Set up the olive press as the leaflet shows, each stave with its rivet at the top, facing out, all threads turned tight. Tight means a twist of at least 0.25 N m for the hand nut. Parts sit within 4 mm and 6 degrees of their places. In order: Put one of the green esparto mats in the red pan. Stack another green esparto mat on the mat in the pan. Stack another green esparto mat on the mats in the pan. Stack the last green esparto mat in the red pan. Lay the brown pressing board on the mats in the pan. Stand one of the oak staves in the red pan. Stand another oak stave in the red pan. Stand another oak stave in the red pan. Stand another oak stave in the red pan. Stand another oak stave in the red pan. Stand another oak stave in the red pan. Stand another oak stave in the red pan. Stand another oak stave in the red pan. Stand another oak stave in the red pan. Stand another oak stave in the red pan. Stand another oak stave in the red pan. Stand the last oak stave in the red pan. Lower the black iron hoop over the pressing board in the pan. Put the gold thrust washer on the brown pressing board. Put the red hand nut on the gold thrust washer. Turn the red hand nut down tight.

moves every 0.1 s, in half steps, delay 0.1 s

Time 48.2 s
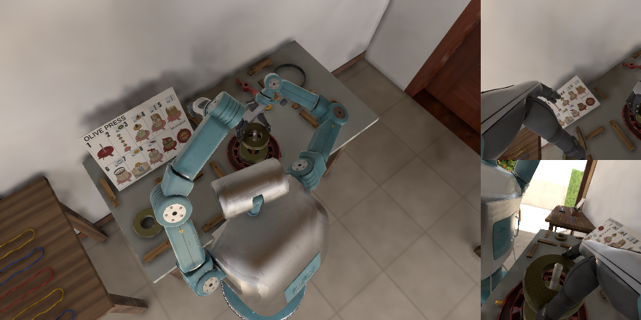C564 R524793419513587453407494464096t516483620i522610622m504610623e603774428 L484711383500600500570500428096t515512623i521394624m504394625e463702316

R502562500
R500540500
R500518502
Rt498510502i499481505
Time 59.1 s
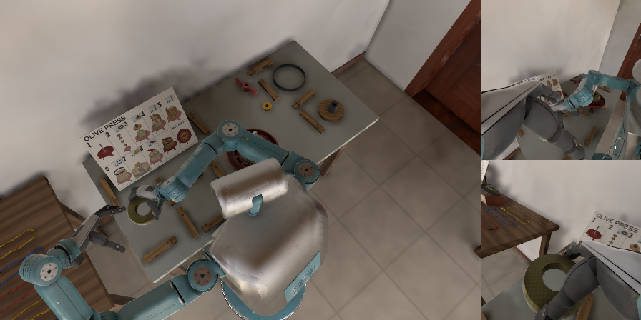C564 R419796345472590467419497559096t516482620i522610622m504610624e500761401 L422736308570570511516500401096t515512623i521394624m504394625e415758240

R558408541500496500500e547454551
R565416546498494500500e555466556
R569422549500494500500e560466555
R576428552500494500500t498510502i499483504e567474556
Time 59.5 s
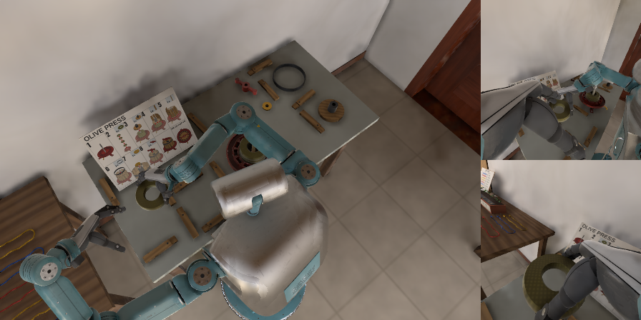C564 R434776355473590466417496556096t516482620i522610622m504610624e513746414 L422736308570570511516500401096t515512623i521394624m504394625e415758240

R579436557e573478554
R582444561500496500500e578484553
R586452562500494500500e589492555
R588456561498494500500
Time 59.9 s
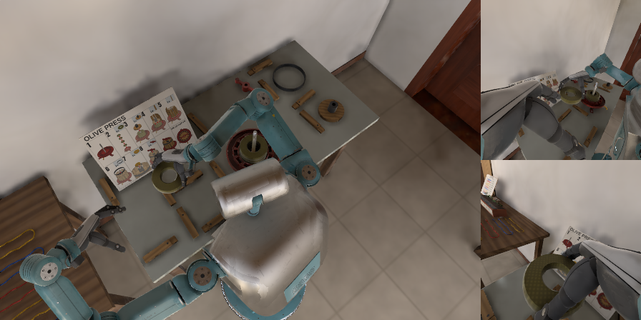C564 R451764367473590465415495553096t516482620i522610622m504610624e529743426 L422736308570570511516500401096t515512623i521394624m504394625e415758240

R591462563498494500500
R591468565
R591476567500496498500
R593480566500494498500
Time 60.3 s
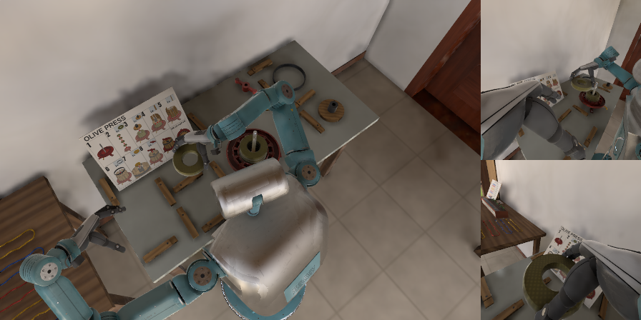C564 R468757378473589463414495551096t516482620i522610622m504610624e545744433 L422736308570570511516500401096t515512623i521394624m504394625e415758240

R593486566500494500500e616526519
R594490568500494500500
R596496568t498509502i499482505
R596502568500496498500
